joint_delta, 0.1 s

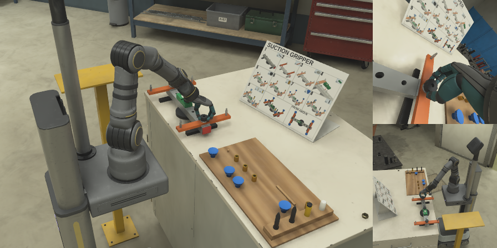R joints -48 6 -18 127 -52 36 95, 428 128 981, 0 0 -100, 92 -40 0, 22, tips 9 22 104, 21 57 105, 5 56 105. Torso joints 576. Base. Camera -215 -1050 1885, 35 74 -57, 90 -43 1

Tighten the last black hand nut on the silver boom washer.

R499502501495504504501486t503504499i499498499m500498499 B500500500
